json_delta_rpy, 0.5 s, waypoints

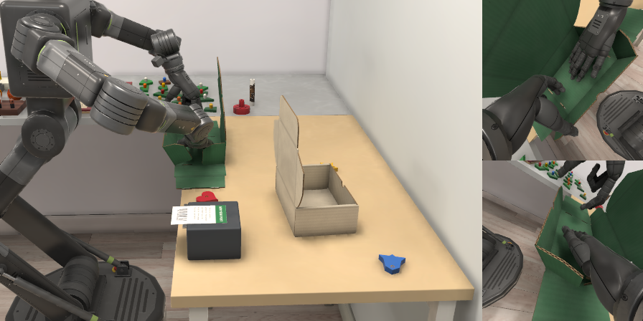R 362 -97 787, -15 9 -98, 15 99 7, 29, tips 56 104 75, 27 142 99, 5 153 102, -17 144 98, -40 123 85. L 331 59 889, -31 8 -95, -92 24 31, 82, tips 15 8 124, 24 -88 125, 6 -90 126, -10 -40 66, -21 -39 59. Base. Camera 429 -1575 1455, 5 91 -40, 100 -5 1

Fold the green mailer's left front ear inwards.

{"right": {"position": {"x": 12.0, "y": -3.9, "z": -4.0}, "rotation": {"roll": -2.0, "pitch": -3.0, "yaw": 4.1}, "grip": 0.29, "thumb": {"thumb_x": 0.0, "thumb_y": 0.6, "thumb_z": 0.3}, "index": {"index_x": -0.3, "index_y": 2.5, "index_z": -3.4}, "middle": {"middle_x": -1.5, "middle_y": -1.5, "middle_z": 2.0}, "ring": {"ring_x": -1.5, "ring_y": -1.4, "ring_z": 1.4}, "little": {"little_x": 0.1, "little_y": -0.5, "little_z": 0.8}}, "left": {"position": {"x": -11.5, "y": 89.9, "z": -38.6}, "rotation": {"roll": -8.4, "pitch": -11.6, "yaw": -14.3}, "grip": 0.63, "thumb": {"thumb_x": 0.0, "thumb_y": -13.8, "thumb_z": 2.0}, "index": {"index_x": 0.0, "index_y": 12.3, "index_z": 0.0}, "middle": {"middle_x": 0.0, "middle_y": 11.6, "middle_z": -0.9}, "ring": {"ring_x": 0.0, "ring_y": 0.0, "ring_z": -1.0}, "little": {"little_x": 0.0, "little_y": -1.0, "little_z": -1.0}}}
